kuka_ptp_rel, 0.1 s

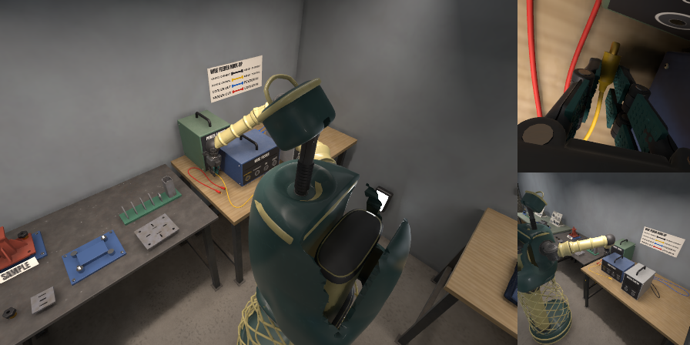R joints 104 35 43 87 -83 -49 52, 854 -267 56, 15 -4 -99, -7 -100 3, 18. Torso joints 781. Base. Camera -215 487 1124, 51 -57 -64, -74 -68 1

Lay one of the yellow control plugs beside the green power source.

PTP_REL {A1 -0.94, A2 -0.30, A3 0.03, A4 -1.17, A5 0.85, A6 0.32, A7 -1.11}
GRIP(0.2)
